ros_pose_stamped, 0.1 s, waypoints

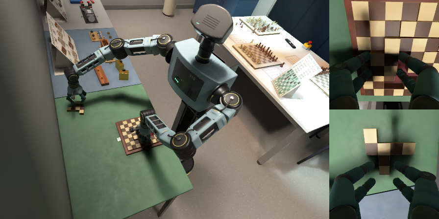R 524 -470 56, 0 0 -100, 88 -47 0, 34, tips 19 -25 131, 19 25 131, -19 26 131, -19 -25 131. L 309 -27 45, 3 -1 -100, -22 -98 0, 47, tips 19 32 131, 19 -31 131, -19 -31 131, -19 32 131. Base. Camera 737 450 1101, -49 -42 -76, -79 59 18
right_pose: {position: {x: 0.5244, y: -0.4700, z: 0.0557}, orientation: {x: -0.856, y: -0.516, z: 0.002, w: 0.000}}
right_gripper: {position: 0.0342}
right_thumb: {thumb_x: 0.0185, thumb_y: -0.0250, thumb_z: 0.1310}
right_index: {index_x: 0.0186, index_y: 0.0254, index_z: 0.1305}
right_middle: {middle_x: -0.0186, middle_y: 0.0255, middle_z: 0.1308}
right_ring: {ring_x: -0.0186, ring_y: -0.0254, ring_z: 0.1308}
left_pose: {position: {x: 0.3095, y: -0.0273, z: 0.0448}, orientation: {x: 0.994, y: -0.108, z: 0.016, w: 0.003}}
left_gripper: {position: 0.0469}
left_thumb: {thumb_x: 0.0186, thumb_y: 0.0317, thumb_z: 0.1307}
left_index: {index_x: 0.0186, index_y: -0.0315, index_z: 0.1308}
left_middle: {middle_x: -0.0186, middle_y: -0.0314, middle_z: 0.1308}
left_ring: {ring_x: -0.0186, ring_y: 0.0317, ring_z: 0.1310}
base: {forward: 0.0000, left: 0.0000, turn_left: 0.000}

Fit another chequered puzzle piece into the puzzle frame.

right_pose: {position: {x: 0.5246, y: -0.4694, z: 0.0559}, orientation: {x: -0.856, y: -0.516, z: 0.002, w: 0.000}}
right_gripper: {position: 0.0344}
right_thumb: {thumb_x: 0.0185, thumb_y: -0.0251, thumb_z: 0.1310}
right_index: {index_x: 0.0186, index_y: 0.0248, index_z: 0.1305}
right_middle: {middle_x: -0.0186, middle_y: 0.0249, middle_z: 0.1308}
right_ring: {ring_x: -0.0186, ring_y: -0.0252, ring_z: 0.1308}
left_pose: {position: {x: 0.3095, y: -0.0272, z: 0.0435}, orientation: {x: 0.994, y: -0.106, z: 0.012, w: 0.003}}
left_gripper: {position: 0.0325}
left_thumb: {thumb_x: 0.0186, thumb_y: 0.0264, thumb_z: 0.1296}
left_index: {index_x: 0.0186, index_y: -0.0219, index_z: 0.1293}
left_middle: {middle_x: -0.0186, middle_y: -0.0217, middle_z: 0.1293}
left_ring: {ring_x: -0.0186, ring_y: 0.0224, ring_z: 0.1295}
base: {forward: -0.0004, left: -0.0004, turn_left: -0.001}
